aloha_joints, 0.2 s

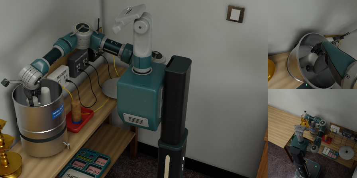R joints 105 1 -102 84 -101 105 -49, 539 87 282, -1 0 -100, 62 -78 0, 54, tips 14 12 124, 21 81 126, 3 82 126, -12 80 122, -28 83 110. Torso joints 642. Base. Camera -392 1258 1331, 29 -77 -56, -93 -36 1
[1.835, 0.010, -1.780, 1.468, -1.760, 1.836, -0.859, 0.57, 0.014, 0.012, 0.124, 0.021, 0.081, 0.126, 0.003, 0.082, 0.126, -0.012, 0.080, 0.122, -0.028, 0.083, 0.110, 0.642, 0.000, 0.000, 0.000]

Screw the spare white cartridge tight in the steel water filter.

[1.862, 0.142, -1.787, 1.675, -1.898, 1.612, -1.187, 0.57, 0.015, 0.012, 0.124, 0.021, 0.081, 0.126, 0.004, 0.082, 0.125, -0.012, 0.082, 0.122, -0.028, 0.083, 0.110, 0.642, 0.000, 0.000, 0.000]
